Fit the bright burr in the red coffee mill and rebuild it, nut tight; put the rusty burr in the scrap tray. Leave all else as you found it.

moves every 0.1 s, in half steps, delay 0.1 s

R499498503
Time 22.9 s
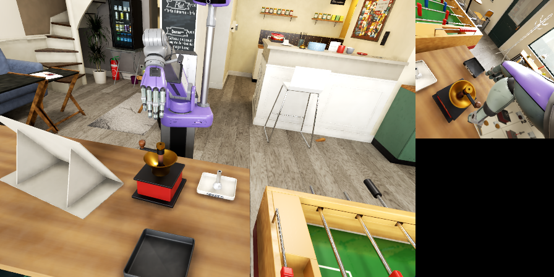C528 R467572430500600500516500401093t515490622i521603619m504605623r487605619l472601598e460535479

R499496503
R498488501e500488500
R498476501e497478499
R498466501e498466501
R499456503e502458499
R499446503e502450499
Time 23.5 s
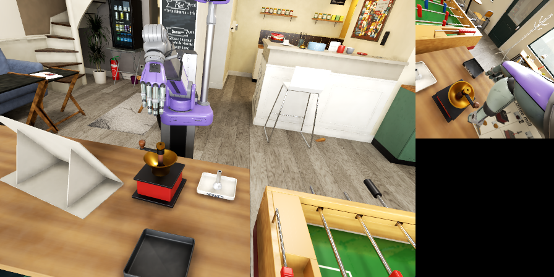C528 R467567430500600500516500401093t515490622i521603619m504605623r487605619l472601598e460528479

R499442503e500444500
R499446503e500448500
R499446503e500448500
R500450500e501452497
R500452500e500452500
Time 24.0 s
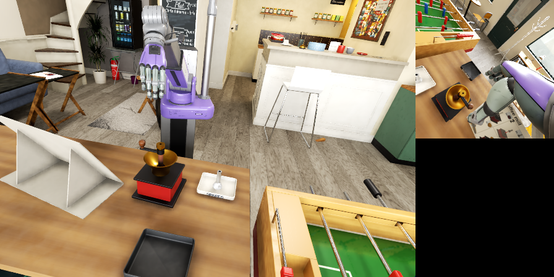C528 R467555431500600500516500401093t515490622i521603619m504605623r487605619l472601598e460517479

R499452503e500454500
R499452503e501452502
R499452503e500454500
R499450503e500452500
R499448503e500450500
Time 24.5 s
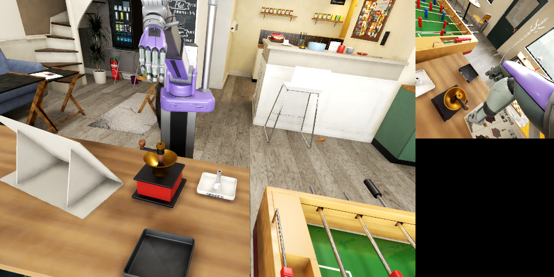C528 R467543430500600500516500401093t515490622i521603619m504605623r487605619l472601598e460505479

R498448501e499450498
R498450501e497452499
R499450503e500452500
R499452503e499452503
R499452503e500454500
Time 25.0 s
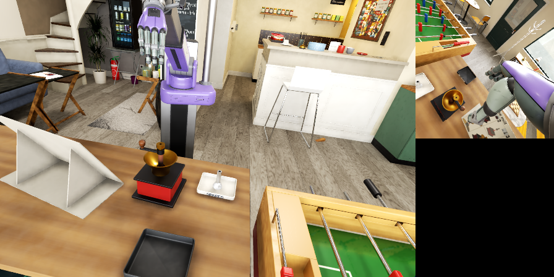C528 R467530430500600500516500401093t515490622i521603619m504605623r487605619l472601598e460493479

R499454503e500456500
R499460503e500460500
R498468501e500468500
R498480501e500480500
R499490503
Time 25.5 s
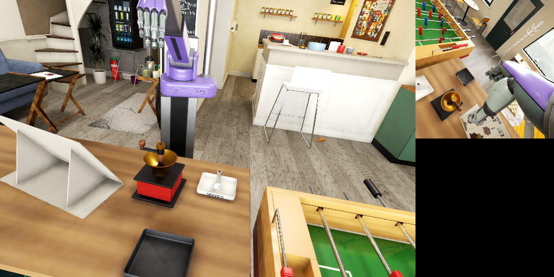C528 R467520430500600500516500401093t515490622i521603619m504605623r487605619l472601598e460482479

R499494503
hold
hold
hold
hold
B503504500
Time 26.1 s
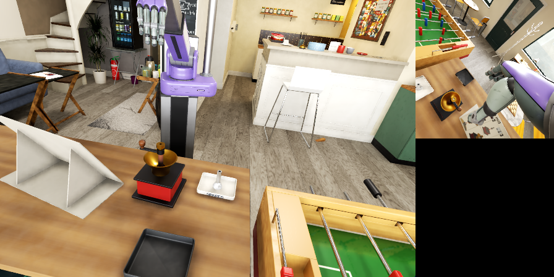C528 R467519430500600500516500401093t515490622i521603619m504605623r487605619l472601598e460481479

B508512500
B513520500
B518528500
B524535500
B528542499
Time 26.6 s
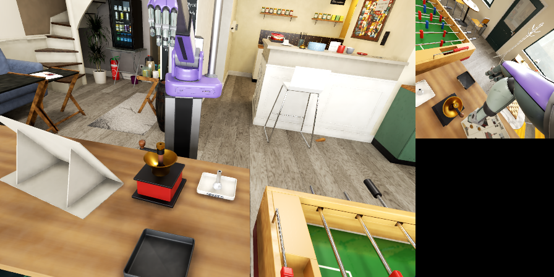C528 R479518425500600500516500401093t515490622i521603619m504605623r487605619l472601598e473481473

R504500499 B532548499
B535552500
B537555500
B538557500
B538557500
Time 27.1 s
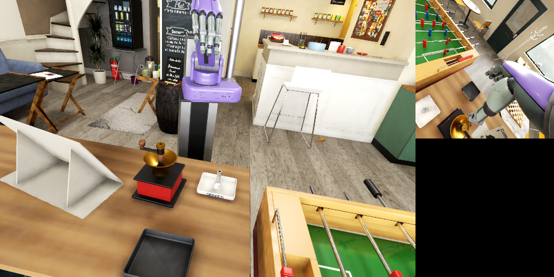C528 R510519411500600500516500401093t515490622i521603619m504605623r487605619l472601598e503481459

B538557499
B537555499
B534551500
B531547500
B528542500
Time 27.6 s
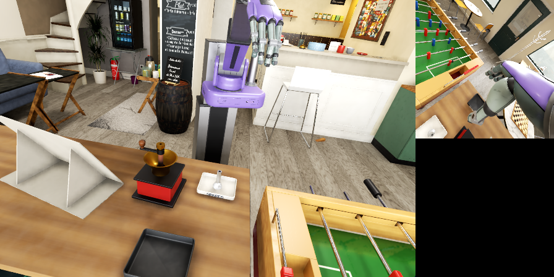C528 R542519396500600500516500401093t515490622i521603619m504605623r487605619l472601598e535481445

B523535500
B518528500
B513520500
B508512500
hold
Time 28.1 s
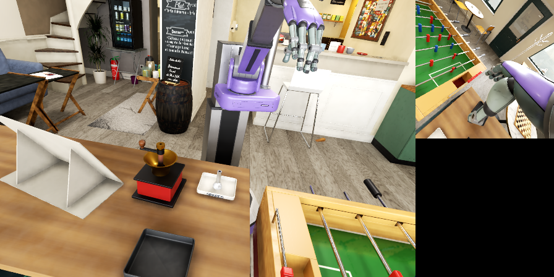C528 R556519390500600500516500401093t515490622i521603619m504605623r487605619l472601598e549481439

hold
hold
hold
hold
hold
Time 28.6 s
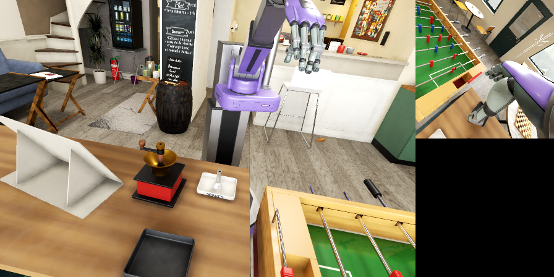C528 R556519390500600500516500401093t515490622i521603619m504605623r487605619l472601598e550481438

Ri501500500m501500500r500487503l500496502
Ri502500500r500461499l501477507
Ri502500500m502500500r502436478l506450499
Rr503444462l509442479
Rr503467462l508456468
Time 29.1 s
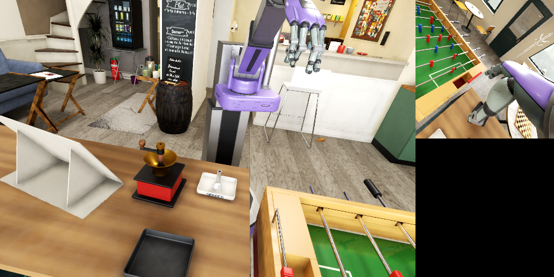C528 R556519390500600500516500401093t515490622i523603619m506605623r489543602l477553599e550481438

Rr501489477l505480475
Rr501497491l502495490
R497498503t500501500i500499500m500499500r501499496l502499494
R486508507500510500500t500505500i500496501m500496500
R473518512500522500500t500508500i500493502m500492500
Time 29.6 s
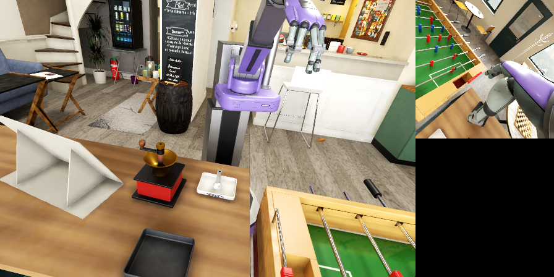C528 R555519390500600500514500401093t515492622i523602619m506604623r492531579l481533572e549482439

R452534520500540500500t500510500i500491503m500490500
R435548526500554500500t500510500i500491503m500489500
R424556530500562500500t500505500i500491502m501500500
R422558531501566502500t500507500i500490501m500498500r500500498l501499499
R420560531501568502500t500499500i500499500r500500499l501500500
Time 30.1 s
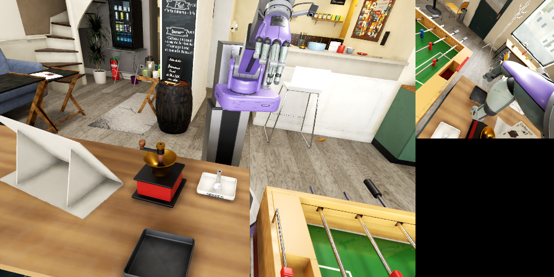C528 R541530395501600500474500403074t515503622i523589623m506594623r492531578l481533571e547490444

R417562530501570502500t500501500i500501500m500495500
R417562530501570502500t500502500i500502500m500495500
R418562532501570502500t500511500i500494501m500495500r500500499l501500499
R420560531501568502500t500499500i501500500m500499500r499500500l501500500
R418560532501568502500t500501500i500502500m500499500
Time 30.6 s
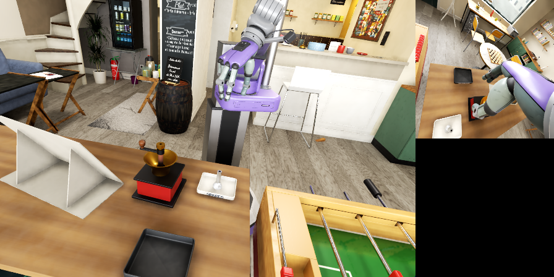C528 R519547403501600500420501440062t515510622i524585623m506588623r492531577l482532570e542507446

R417560530501568502500t501513498i500496500m500491499r500499498l501500498
R419562530501570502500t500499500i500501500m500499500r500499500l501500500
R417562530501570502500m500502500r500500501l500500501
R417562530501570502500r500500501
R418562532503570501500
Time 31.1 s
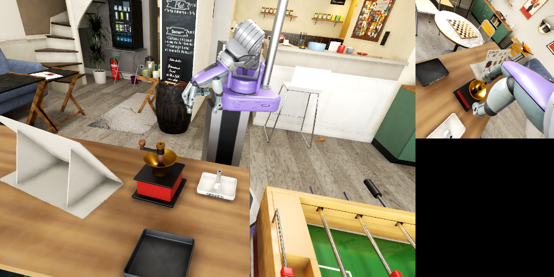C528 R500562410501600499401500490063t515509622i524588623m506587623r491531578l482532570e534517441

R420562531503570501500
R417560530503568501500
R419560530501568502500
R423558528500566500500
R427554529500562500500
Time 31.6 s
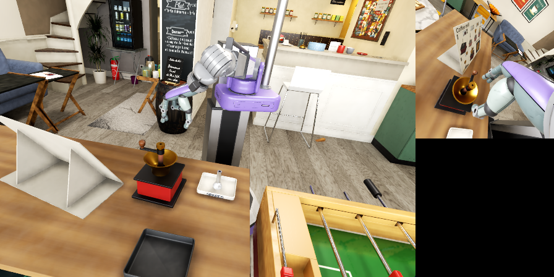C528 R480578417500600499412500548066t515507622i524588623m506588623r491531578l481532571e516530432

R442540523502548499500
R459530517502534499500
R479516508500518500500
hold
hold
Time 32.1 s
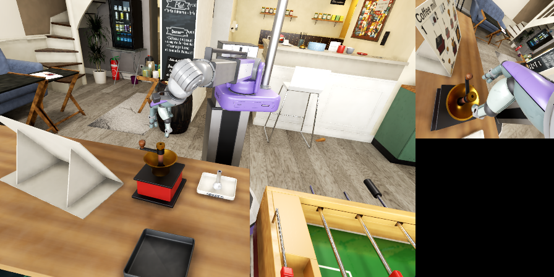C528 R468586421500600500432501574066t515507622i524588623m506588623r491531578l481532571e500539426

hold
hold
hold
R501496504
hold
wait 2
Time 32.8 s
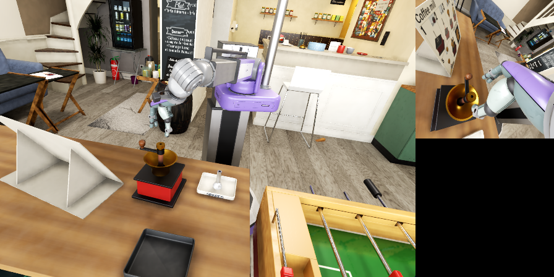C528 R469586421500600500432500573066t515507622i524588623m506588623r491531578l481532571e500538426

R502512499500514500500t500504500m500497500
R504524499500526500500t500507500i500496500m500494500
R504536499500532500500t500510500i500493500m500491500
R504540501500528500500t500510500i500490500m500489500
R503544501502520499500i500490500m500489500
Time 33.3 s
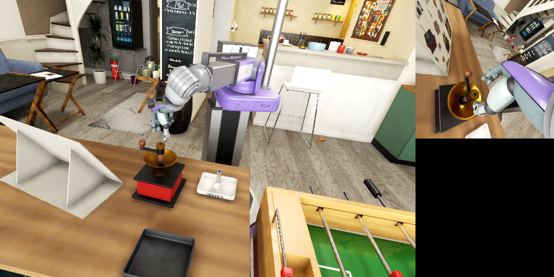C528 R469593421500600500447500585049t515516622i524581623m506579623r491531578l481532571e497544422

R503542501500510500500t500504500i500490500m500489500
R501536502500504500500t500504500i500489500m500489500
R501526502t500505500i500489500m500490500
R501514502t500506500i500493500m500495500
Rt500508499i500495499m500500499
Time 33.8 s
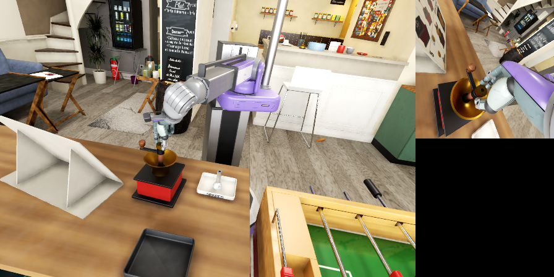C528 R469601421500600500452500588029t515523622i524567623m506566624r491531578l481532571e497551421

Rt500505499i500498499m500501499
Rt500505500
Rt500509498i499492499m500492498r500500498l501500499
Rt502518493i498486497m499486495r500499496l502499497
Rt503526488i497481495m499483493l502499496
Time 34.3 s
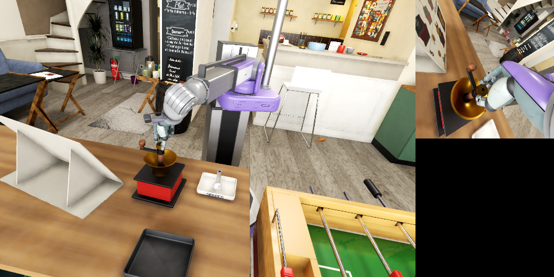C528 R470601421500600500451500587023t515529622i525566623m506566623r491531578l482532570e497551421

Rr500499496l502499496
Rt503526489m500485494r500499496l502500496
R502498499500498500500r500499496l501500496
R500498500500494500500r500499496l501499496
R500498500500484500500r500499496l501499496
R499498498500472500500r500499496l501500497
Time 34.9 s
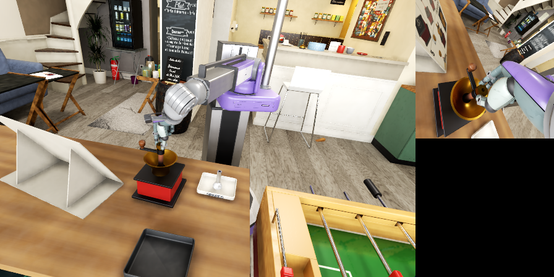C528 R469601421500600501447499585021t515529622i525565623m507565623r492529571l484530561e498552422

R501498497498456501500r500499496
R501498497497438499500r500499496l500501498
R499498498499420498500
R499498498500406500500
R502498499498398501500r500500497l500500499
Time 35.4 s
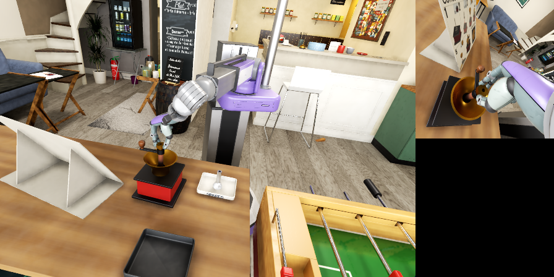C528 R469601421501600501409500542021t514529622i525564623m507565623r492528566l483531558e505551435

R502498499498396501500
R502500499498396501500
R502500499498394501500
R502498499497396499500
R502500499497396499500
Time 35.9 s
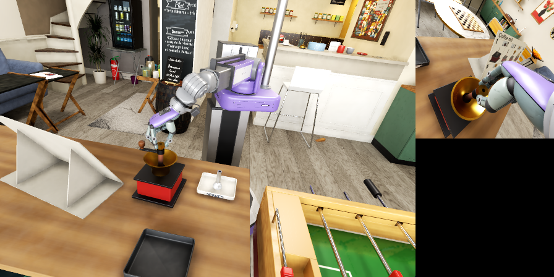C528 R469601421500600501411501455020t514529622i524564623m507565623r492528565l483531557e504551458

R502500499497396499500
R502498499497398499500t506527489i497485496r500501498
R502498499497396499500
R502500499497396499500
R502500499497394499500
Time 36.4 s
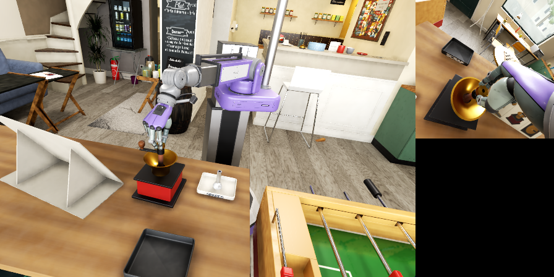C528 R469601421500600501472501404021t515528622i524563623m507564623r492528564l483531556e491551468

R502500499499396498500
R502500499500394500500
R502500499500396500500
R502498499499418498500
R502498499501458497500
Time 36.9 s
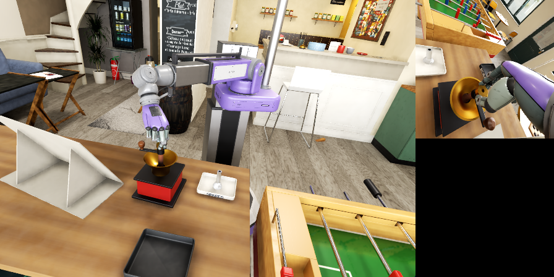C528 R469601421499600499563500422021t517528622i524563623m507563622r492528564l483531556e466551459

Rt502528488m499488495
R502500499502498499500
hold
Rt501522492i498489497m499491496
R503500501502502499500t500508498i499496499m500497499r500500499
R503500501502506499500t500499500i500501500m500501500r500500499
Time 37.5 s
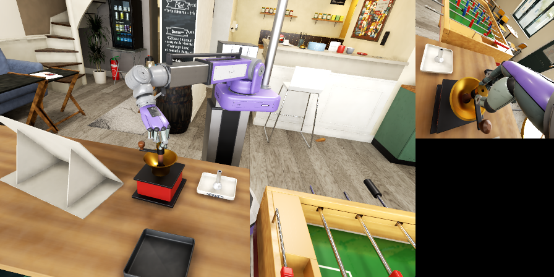C528 R469601421500600500567500426022t517527622i524564623m506563623r492528564l483531556e464551458

R501500502500520500500r499500500
R501500502501538502500t501500500i500501500m500501500r499500500
R501500504501568502500t501500500i500501500m500501500r500500499
R501500504500594500500t500498500i500503500m500503500r501500500
R501498504500612500500t499495500i500507500m500507500r500500503l500500503
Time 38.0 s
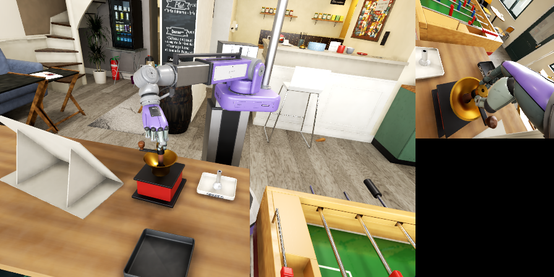C528 R469601421500600501528500404027t518525622i524567623m506567623r493528564l483531557e474552465

R501498502501614502500t498496500i499508500m500507500r500499505l500500505
R502498499499616503500t498498500i499504500m500504500r499502508l500501510
R502498499499616503500t498500500r499501506l500501506
R503498501499616503500t499501500i500499500
R502498499501616504500r500501503l500501502
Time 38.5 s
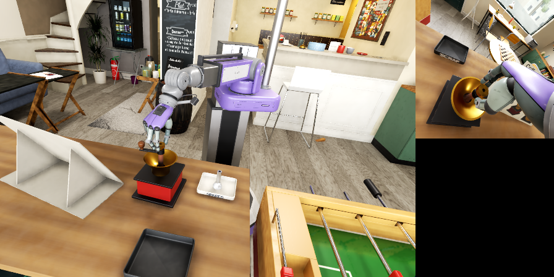C528 R469601421502600500442501418036t515522622i523573623m506573623r492529573l482531565e493552468

R500498500501614504500r500501503l500501502
R499496498501616504500l500501502
R500496500501616504500r499501503l500501505
R500498500503616503500
R500498500503614501500r500501501l500500502
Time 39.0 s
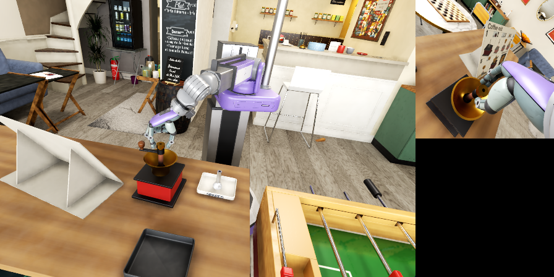C528 R469601421501600499401501514035t515522622i524573623m506573623r491531578l482533570e507552444

R500498500503616501500l500500501
R500498500503616501500
R500498500504608499500
R498498501504570499500
hold
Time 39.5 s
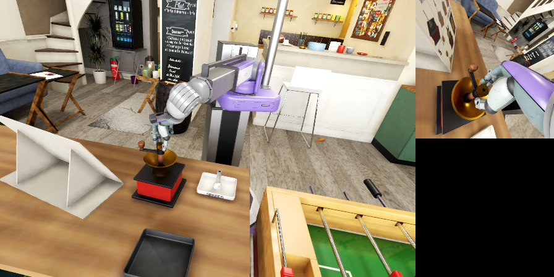C528 R469601421500600499449501586035t515522622i524573623m506573623r492531578l482532570e497551422

hold
hold
R501498502t500504500i500495500m500496500
R501498502500498500500t500506500i500493500m500495500
R501498502500496500500i500493500m500495500
R501498502500494500500t500505500i500495500m500495500
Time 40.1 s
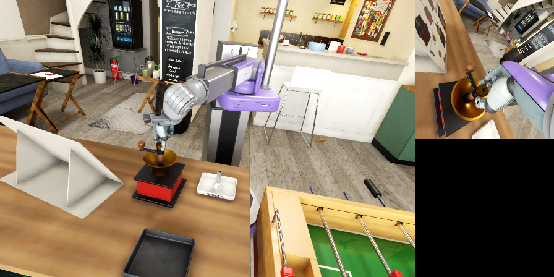C528 R469601421500600500450500587027t515527622i524567623m506569623r492531578l482532570e497552422

R501498502500486500500t500503499m500498499
R501498502500472500500t500508498i499495499m500497499r500499497l501500498
R501498502500438500500t501512496i499494499m500496498r500499496l501499496
R501498502500406500500t500512496i499493498m500495498r500499496l502499496
R501498504498388501500t500513495i499493498m500494498r500499496l501499496
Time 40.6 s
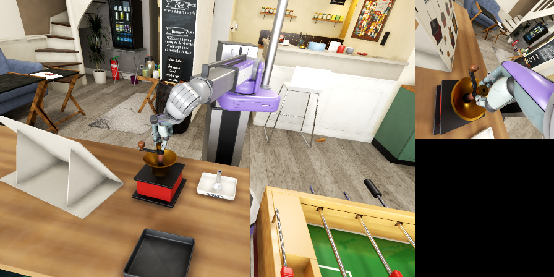C528 R469601421500600500432500574022t516529622i523565623m506567623r492531576l482532568e500552426

R501498504498386501500t500514495i499492498r500499496l501499496
R501498504498384501500t500515495m500494498r500499496l501499496
R501498502498384501500r500499496l501500496
R501498502498384501500r500499496l501500496
R499498503498386501500r500499496
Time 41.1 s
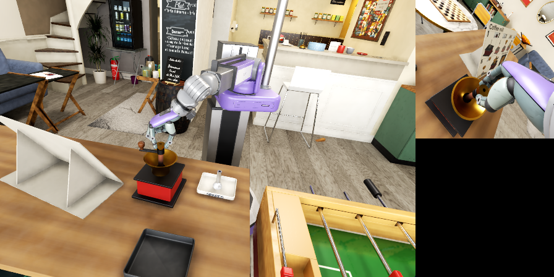C528 R469601421500600501404501473021t516529622i524565623m506566622r492529570l484531561e505552456

R499498503497384499500i499492498r500499496l500500498
R499498503497384499500r500500496l500500498
R499498503497386499500
R498498501497384499500
R498498501497382497500r500500497
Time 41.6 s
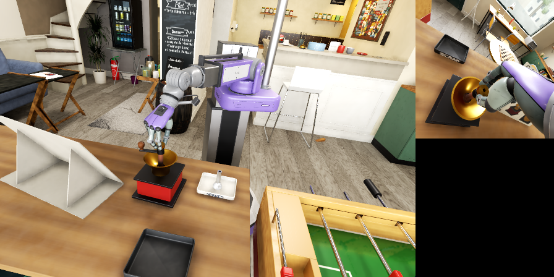C528 R470601421499600502461501408021t516529622i524565623m506566622r492528566l483531557e492552468

R498498501497382497500
R498496501499384496500
R499496498499392498500
R499496498499430498500
R499496498499470498500
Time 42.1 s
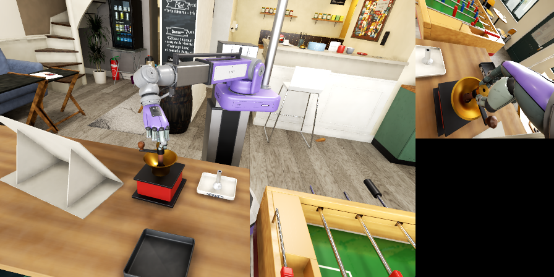C528 R469601421499600500556501417021t516529622i524564623m506566622r492528565l483531556e468551461

hold
hold
R500498500500500500500
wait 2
R500498500t498515495
hold
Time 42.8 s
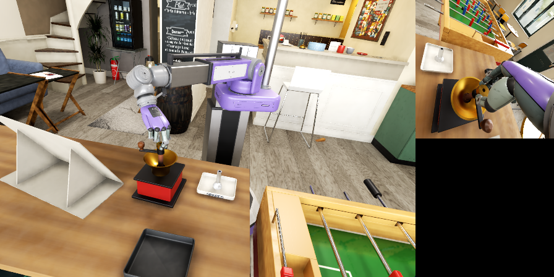C528 R469601421499600500567500426021t517529622i524565623m506566622r492528565l483531556e465552458

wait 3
Rt499514495
R500498500500502500500t499507498i499497499m500497499r500500499
R502498499501506497500t500499500i500501500m500501500r500501500
R502496499501518497500r499500500
R500498500499536498500i500501500m500501500r500500499
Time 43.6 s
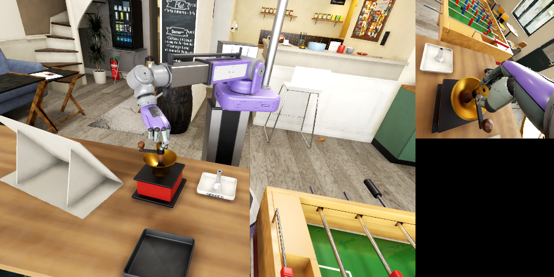C528 R469601421499600500566500425023t516528622i524565623m507567622r492528565l483531556e465552459

R500498500500568500500t500500499i500501500m500501500r500500499
R503498501500596500500t500499500i500502500m500502500
R503498501501610502500t500495500i500505500m500504500r500500501l500500502
R503498501499616503500t500495500r499501507l500499505
R503498501499616503500t500497500m500503500r499501506l499501507
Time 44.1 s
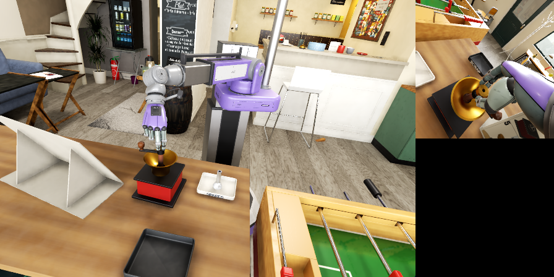C528 R469601421501600501499501400031t516524622i524570623m507570623r492528566l483530557e484552468

R503498501499616503500l500500507
R500498500499616503500t499500500r500501503l499502508
R500498500501616502500r500501503
R502496499501614504500r500501503l500501505
R500496500501614504500r500501503l500501504
